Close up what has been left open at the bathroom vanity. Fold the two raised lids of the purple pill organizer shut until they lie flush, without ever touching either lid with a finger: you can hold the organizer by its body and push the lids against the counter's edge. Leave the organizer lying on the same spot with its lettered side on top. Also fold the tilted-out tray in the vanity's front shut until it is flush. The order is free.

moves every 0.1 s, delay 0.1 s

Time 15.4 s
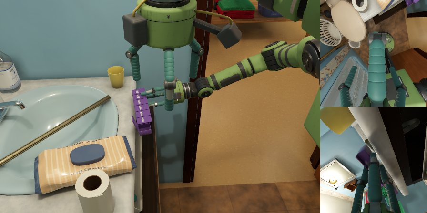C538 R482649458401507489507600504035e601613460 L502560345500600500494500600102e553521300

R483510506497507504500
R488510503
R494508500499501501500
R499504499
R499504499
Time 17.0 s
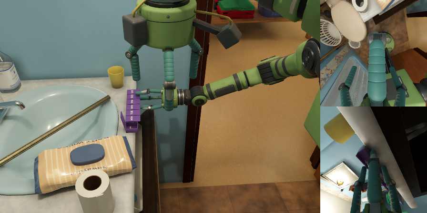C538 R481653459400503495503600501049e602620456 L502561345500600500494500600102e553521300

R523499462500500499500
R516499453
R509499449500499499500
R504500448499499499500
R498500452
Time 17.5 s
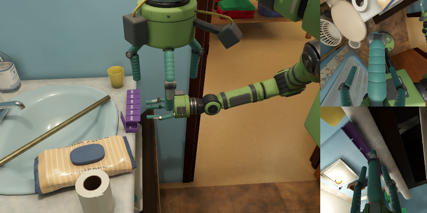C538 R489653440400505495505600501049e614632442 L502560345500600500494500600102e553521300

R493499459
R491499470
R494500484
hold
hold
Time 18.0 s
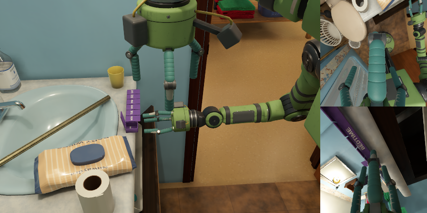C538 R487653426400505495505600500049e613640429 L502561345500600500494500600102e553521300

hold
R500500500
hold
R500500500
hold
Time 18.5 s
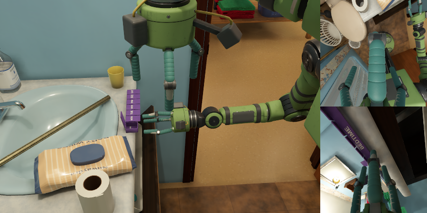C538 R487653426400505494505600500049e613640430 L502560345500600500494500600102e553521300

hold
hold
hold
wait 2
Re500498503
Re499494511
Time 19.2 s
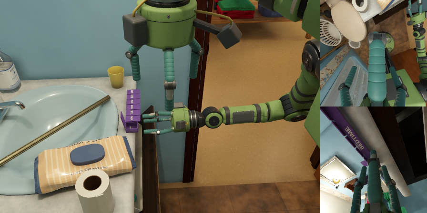C538 R487653426400505494505600500049e613640430 L502560345500600500494500600102e553521300

Re496486526
R500500500e492478538
Re487471545
R500502501e488476535
R500501501e492487518
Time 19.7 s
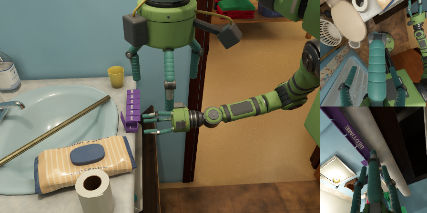C538 R487653426400505494505600501049e609631444 L502560345500600500494500600102e553521300

hold
hold
hold
R495499501
R490499502500499499500
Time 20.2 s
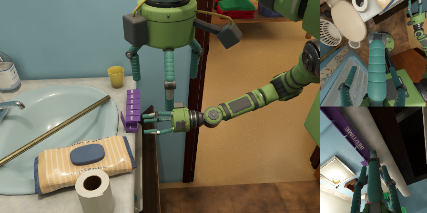C538 R487653426400505494505600500049e608630446 L502560345500600500494500600102e553521300

R487499501
R486499501
R488500500500499500500
R490500500
hold
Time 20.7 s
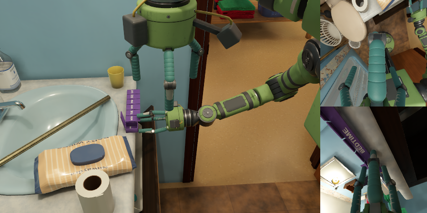C538 R481653426400506493506600500049e604631445 L502560345500600500494500600102e553521300

R498500500
hold
R500500500500500500460
R500500500500500500460
R500500500500500500460
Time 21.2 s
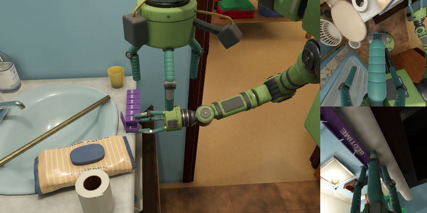C538 R480653426400506493506600500040e603631445 L502560345500600500494500600102e553521300

R500500500500500500490
R500500500500500500490
R500500500500500500490
hold
hold
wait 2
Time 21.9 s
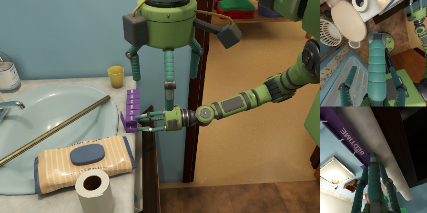C538 R480653426400505493505600500035e603631445 L502560345500600500494500600102e553521300

R507494501500503499500
R516488502499507498500
R525489503499513497500
R530495504499518496500
R532506504499521494500
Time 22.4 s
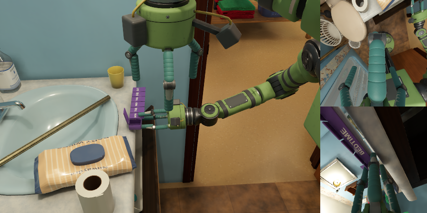C538 R487650427400508503508600498035e608627448 L502560345500600500494500600102e553521300

R531512505499522494500
R528520504498522494500
R525525504498523495500
R518529504498523495500
R511532504499523494500
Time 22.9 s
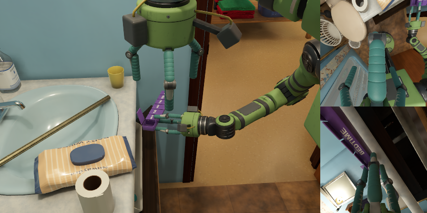C538 R500657429409518537516598491035e613636437 L502560345500600500494500600102e553521300

R504534502499522494500
R498533501499521494500
R494527500498519495500
R493520501499516496500
R495511500499510497500
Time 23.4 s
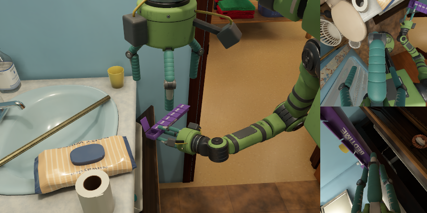C538 R500672430428526564520596482035e604646418 L502560345500600500494500600102e553521300

R498505500
hold
hold
hold
R494499506502499501500
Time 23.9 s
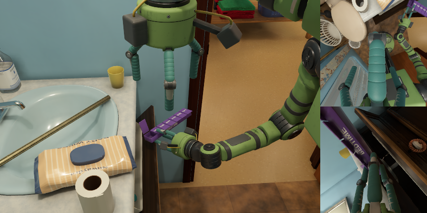C538 R499674430433528568521596480035e602646415 L502560345500600500494500600102e553521300

R489500511503499502500
R483499517503499501500
R482500519500500499500
R481498519495500494500
R483499517491500490500
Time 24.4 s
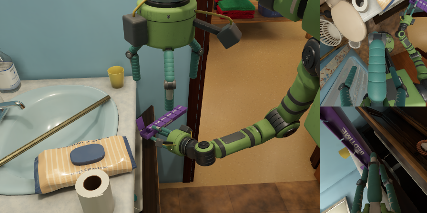C538 R493674436432527568520596482035e597645418 L502560345500600500494500600102e553521300

R484497515488500487500
R485498514487500487500
R485497514489499489500
R484498515493499492500
R486498514496500496500
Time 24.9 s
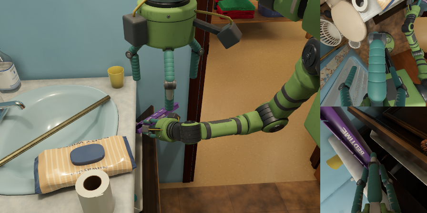C538 R486673443439550561537586466035e589643423 L502560345500600500494500600102e553521300

R488499512
R493497508
R497495503
R500494500
R500493499
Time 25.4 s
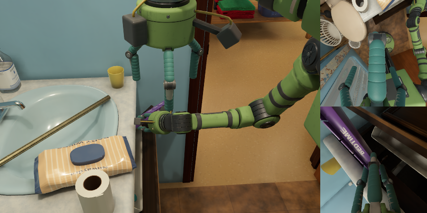C538 R482672447440553560539585464035e585642424 L502560345500600500494500600102e553521300

R500492500501500500500e499497505
R500490500
R500488500
R500487500
R500487499
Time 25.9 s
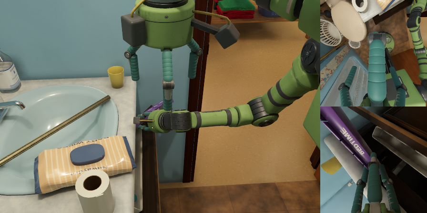C538 R482671448442555560541584464035e585641425 L501561346500600500494500600102e553521300

hold
hold
R500495498
R501500498
R503505498
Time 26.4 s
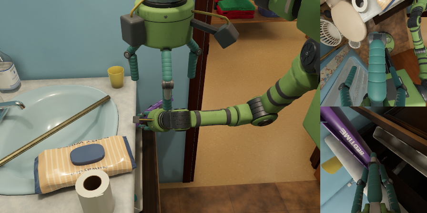C538 R482670448442554560541584464035e585641425 L502561346500600500494500600102e553521300

R507509498
R519511498
R531510498500498500500
R534503496502493504500
R530496493503488507500
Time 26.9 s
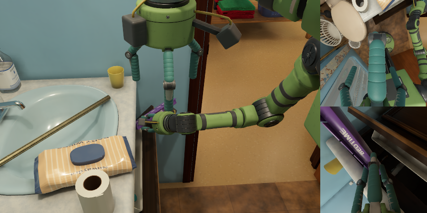C538 R489673447438552559538585465035e595642427 L502561345500600500494500600102e553521300

R523489488504484510500
R516482485505482511500
R509477482505482512500
R504473480505482512500
R497470478505482512500
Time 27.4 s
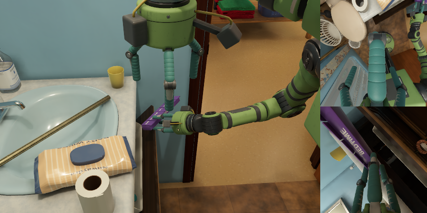C538 R497666441418537543531593480035e612637435 L502561345500600500494500600102e553521300

R492470478505482512500
R485471479505482512500
R481473479505482512500
R477477481505481512500
R476482482504482512500
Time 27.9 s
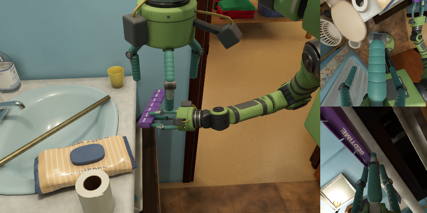C538 R492653431403517519516599494035e613634439 L502561345500600500494500600102e553521300

R477489486504483512500
R479496489504485510500
R483505492503489507500
R486511494502494504500
R491511495501497502500
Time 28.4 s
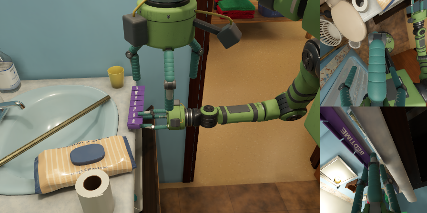C538 R482650426400501496501600502035e608643424 L502560345500600500494500600102e553521300

R496507498
R499504500
hold
R500502500
hold
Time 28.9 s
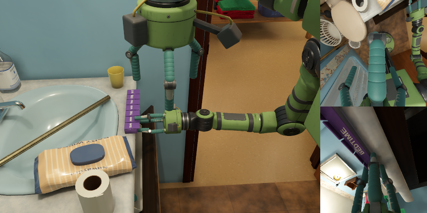C538 R480653425400500494500600502035e606645418 L502560345500600500494500600102e553521300

hold
R500502500500500499514
hold
hold
hold
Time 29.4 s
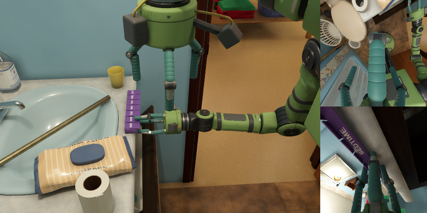C538 R480653425400500494500600502049e606645418 L502561345500600500494500600102e553521300

R502499500
R512498503
R523497507
R525493515500500497500
R521488521500500493500
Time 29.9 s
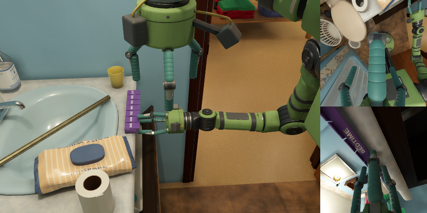C538 R485653426400501495501600502049e612643422 L502561345500600500494500600102e553521300

R512485524500499490500
R504487523500498489500
R497488522500498488500
R493488521500499487500
R490489517501499486500
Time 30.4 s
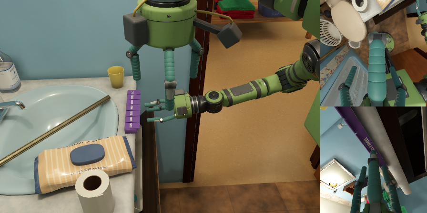C538 R489647437402517493516599502049e609615458 L502561345500600500494500600102e553521300

R488492513501499487500
R490495509501499491500
hold
hold
hold
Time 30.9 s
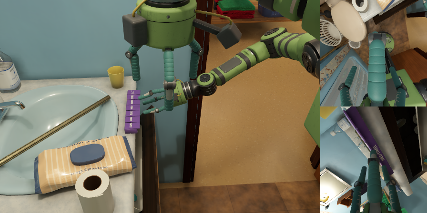C538 R485644441405531492531595503049e600599467 L502561345500600500494500600102e553521300

R496499500
R491499500500501500500
R489500499
R489500499
R491500499
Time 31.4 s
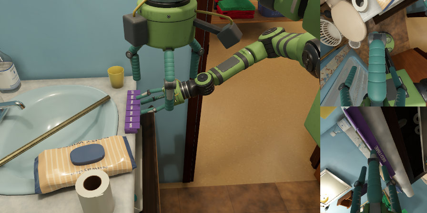C538 R482644441405531493531595503049e597599467 L502561345500600500494500600102e553521300

R493500499
R495500500
hold
hold
hold
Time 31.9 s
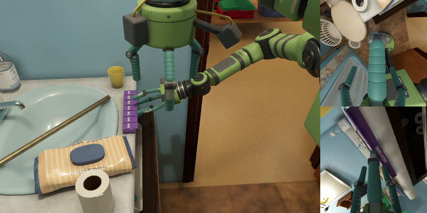C538 R480644441405531493531595503049e595600467 L502560345500600500494500600102e553521300

R515504501e508491504
R529508502
R542518503500500498500
R546526505500501496486
R545537506500501495500
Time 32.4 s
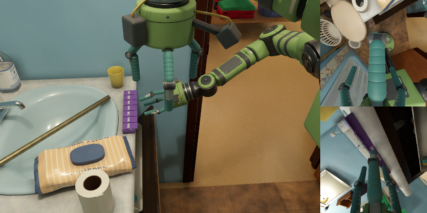C538 R490648442406532493532595502049e603596468 L502560345500600500494500600102e553521300

R540545507500501495473
R534552506501501494500
R529555506501501494484
R522558505501500494500
R516561504500500494489
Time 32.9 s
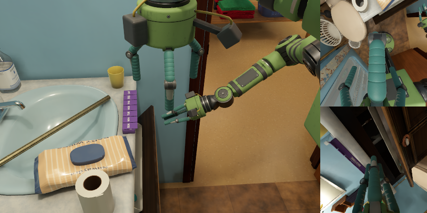C538 R507670445409540494540591503004e617610460 L502560345500600500494500600102e553521300

R506561502500501494500
R497559501500501493500
R484547499500501494500
R478534499500500495500
R482518500
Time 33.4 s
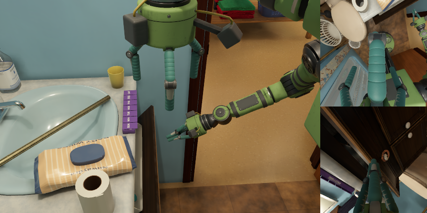C538 R506695445413548495548587502002e613630444 L502560345500600500494500600102e553521300

R492508501
hold
R500500500
hold
R498500500
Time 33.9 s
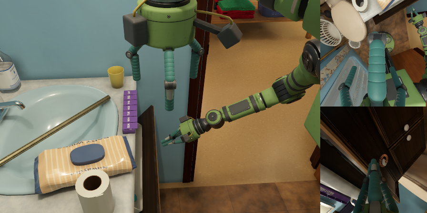C538 R503698445414550495550587503002e610631443 L502560345500600500494500600102e553521300

R489499500
R478497499
R469494498
R467492499
R468488500
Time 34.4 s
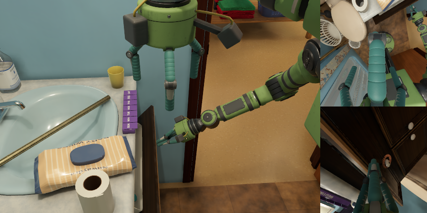C538 R495697444414550495550587503002e600627449 L502560345500600500494500600102e553521300

R466484500
R465484500
R465486499
R467489499
R470492499
